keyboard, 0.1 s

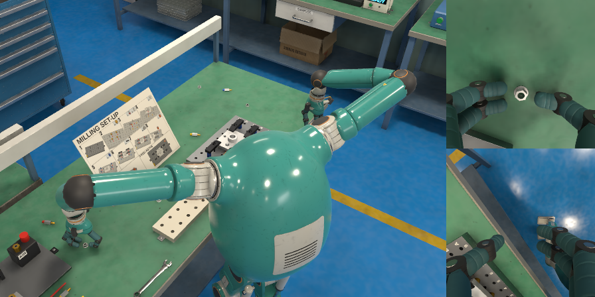R 376 1153 1447, -1 100 1, 45 1 -89, 42, tips 0 -30 146, 12 28 146, -12 29 147. L -474 1306 959, -1 100 0, 98 1 -18, 30, tips 0 24 130, 12 -23 131, -12 -23 131. Base. Camera 1311, 1 66 75, 100 -1 0

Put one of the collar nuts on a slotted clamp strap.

R> x1 L> f1 x1
